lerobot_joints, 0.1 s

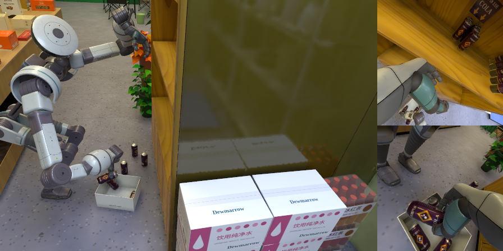R joints 63 45 -67 107 -121 64 128, 449 -135 262, -2 -26 -97, -26 93 -24, 48, tips 23 21 153, 29 89 154, 5 91 154. L joints 134 37 -45 117 83 -100 140, 688 9 1136, 16 -83 -53, -70 -47 54, 63, tips 22 -16 153, 30 -99 155, 6 -100 155. Torso joints 170. Base. Camera 804 -1531 1657, 11 82 -56, 99 -8 7
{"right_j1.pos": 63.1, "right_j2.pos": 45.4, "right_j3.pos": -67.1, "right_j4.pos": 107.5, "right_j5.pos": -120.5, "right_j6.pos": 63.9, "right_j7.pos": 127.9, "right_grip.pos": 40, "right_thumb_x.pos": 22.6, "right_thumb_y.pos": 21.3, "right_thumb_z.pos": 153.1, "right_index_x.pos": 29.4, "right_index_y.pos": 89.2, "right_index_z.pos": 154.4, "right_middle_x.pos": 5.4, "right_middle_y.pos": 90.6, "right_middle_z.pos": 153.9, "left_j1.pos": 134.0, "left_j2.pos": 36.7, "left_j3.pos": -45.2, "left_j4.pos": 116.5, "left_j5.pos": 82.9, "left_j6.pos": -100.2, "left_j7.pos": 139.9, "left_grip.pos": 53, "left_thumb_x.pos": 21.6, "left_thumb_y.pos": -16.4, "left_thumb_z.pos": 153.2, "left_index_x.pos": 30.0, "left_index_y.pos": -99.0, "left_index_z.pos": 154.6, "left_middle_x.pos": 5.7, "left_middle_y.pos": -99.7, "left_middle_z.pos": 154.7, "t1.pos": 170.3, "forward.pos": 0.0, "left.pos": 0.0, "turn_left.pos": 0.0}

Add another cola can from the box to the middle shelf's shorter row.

{"right_j1.pos": 63.8, "right_j2.pos": 45.8, "right_j3.pos": -68.7, "right_j4.pos": 108.9, "right_j5.pos": -121.1, "right_j6.pos": 63.7, "right_j7.pos": 120.1, "right_grip.pos": 28, "right_thumb_x.pos": 23.8, "right_thumb_y.pos": 49.5, "right_thumb_z.pos": 147.0, "right_index_x.pos": 29.1, "right_index_y.pos": 70.8, "right_index_z.pos": 149.7, "right_middle_x.pos": 5.6, "right_middle_y.pos": 81.5, "right_middle_z.pos": 151.2, "left_j1.pos": 130.1, "left_j2.pos": 37.7, "left_j3.pos": -44.2, "left_j4.pos": 119.8, "left_j5.pos": 87.5, "left_j6.pos": -99.9, "left_j7.pos": 139.6, "left_grip.pos": 52, "left_thumb_x.pos": 21.5, "left_thumb_y.pos": -16.7, "left_thumb_z.pos": 153.1, "left_index_x.pos": 30.0, "left_index_y.pos": -99.7, "left_index_z.pos": 154.6, "left_middle_x.pos": 5.7, "left_middle_y.pos": -100.1, "left_middle_z.pos": 154.7, "t1.pos": 170.2, "forward.pos": 0.0, "left.pos": -0.1, "turn_left.pos": 0.0}
